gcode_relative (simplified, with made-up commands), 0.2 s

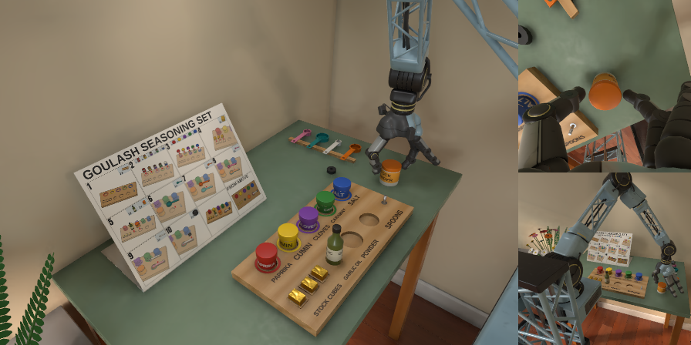R 559 -367 60, 0 0 -100, -53 -85 0, 66, tips 0 -46 176, 30 125 157, 0 44 178, -30 121 160. Camera 166 518 686, 60 -55 -58, -70 -72 -5

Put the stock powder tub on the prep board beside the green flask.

G91 G1 X0.1 Y0.0 Z-5.3 A0.0 B0.0 C0.0 S61.7
M100 (thumb) 0.0 3.2 0.0
M100 (middle) 0.0 -3.4 0.0
M100 (ring) 0.0 -1.0 1.0
